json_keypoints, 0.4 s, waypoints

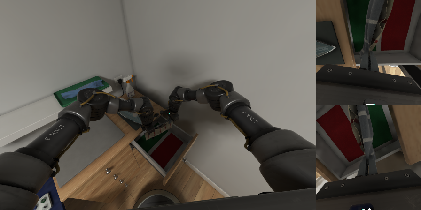R 615 -140 892, 1 12 -99, 89 44 6, 5. L 537 25 893, 7 -1 -100, -90 -44 -6, 3. Base. Head -5 45. Camera 131 -7 1574, 70 -6 -71, -9 -100 0
{"right": {"points": [614.5, -154.3, 1011.3, 604.2, -145.4, 891.5, 626.5, -134.3, 892.9]}, "left": {"points": [528.5, 25.6, 1012.5, 526.8, 19.5, 892.1, 547.4, 29.7, 893.5]}, "base": [0.0, 0.0, 0.000], "head": [-0.087, 0.787]}

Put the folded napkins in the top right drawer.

{"right": {"points": [601.5, -161.4, 918.4, 602.1, -147.0, 798.7, 623.6, -136.2, 802.6]}, "left": {"points": [516.3, 18.7, 919.6, 524.7, 17.8, 799.3, 545.5, 28.2, 803.0]}, "base": [0.1, 0.0, 0.000], "head": [-0.089, 0.787]}
